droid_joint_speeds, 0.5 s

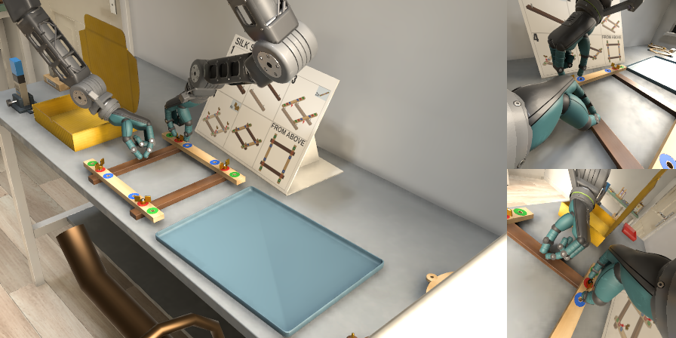R joints 28 21 -103 94 39 -33 -23, 128 73 852, 0 0 -100, -29 96 0, 18, tips 15 22 124, 16 67 125, 6 44 74, -10 40 66. L joints -51 22 -28 89 -26 16 61, 16 66 824, -12 -62 -78, -98 18 0, 0, tips 20 -37 123, 17 -53 122, 7 -44 73, -10 -41 65. Torso joints 688. Base. Camera -457 -1268 1599, 45 74 -51, 85 -52 0

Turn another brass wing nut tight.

[-0.01, 0.00, 0.00, 0.00, 0.00, 0.00, 0.00, 0.76, 0.000, 0.000, 0.000, -0.002, 0.004, 0.000, 0.000, 0.000, 0.000, 0.000, 0.000, 0.000, 0.00, 0.00, 0.00, 0.00, 0.00, 0.00, 0.00, 0.93, 0.000, 0.000, 0.000, 0.000, 0.000, 0.000, 0.000, 0.000, 0.000, 0.000, 0.000, 0.000, 0.000, 0.000, 0.000, 0.000]
